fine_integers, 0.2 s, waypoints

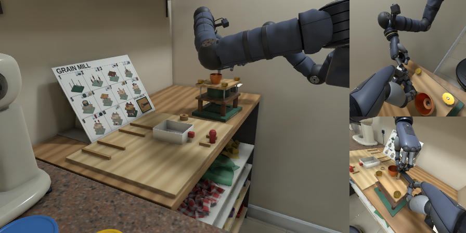R 530 -70 1094, -22 26 -94, 77 64 0, 0, tips 32 78 95, 29 109 122, 5 40 64, -10 37 59, -22 37 54. L 569 66 1136, 0 0 -100, 2 100 0, 16, tips 21 -33 123, 23 -61 124, 5 -67 125, -10 -42 57, -22 -41 51. Camera -155 956 1308, 71 -61 -35, -65 -76 -1
53002,-7011,109388,-11933,-25552,-2100,0,3248,7836,9478,2901,10889,12185,534,4010,6374,-1001,3717,5901,-2218,3720,5437,56857,6560,113577,246,31407,-20,1607,2070,-3265,12314,2294,-6067,12415,504,-6677,12496,-968,-4163,5672,-2181,-4144,5121

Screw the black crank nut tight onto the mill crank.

52981,-6995,109425,-11945,-25546,-2099,0,3328,7792,9452,2891,11008,12139,531,3976,6385,-1008,3723,5895,-2197,3724,5425,56843,6566,113707,222,31394,-11,0,1486,-4865,11715,2258,-5597,12206,535,-5624,12110,-973,-4223,5611,-2154,-4160,5065
